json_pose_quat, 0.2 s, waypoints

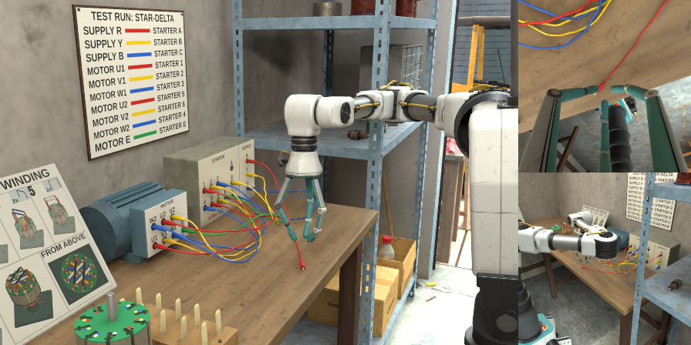R 431 -145 72, -4 8 -100, -84 -54 -1, 27, tips 0 -20 200, 17 10 199, -17 10 199. Base. Camera 74 900 533, 40 -88 -27, -91 -41 -1
{"arm": {"position": [0.431, -0.145, 0.072], "rotation": [0.028, -0.877, 0.478, 0.035], "gripper": 0.027, "thumb": [0.000, -0.020, 0.200], "index": [0.017, 0.010, 0.199], "middle": [-0.017, 0.010, 0.199]}, "base": [0.000, 0.000, 0.000]}

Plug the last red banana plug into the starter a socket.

{"arm": {"position": [0.429, -0.142, 0.056], "rotation": [0.029, -0.878, 0.477, 0.035], "thumb": [0.000, -0.021, 0.200]}, "base": [0.000, 0.000, 0.001]}
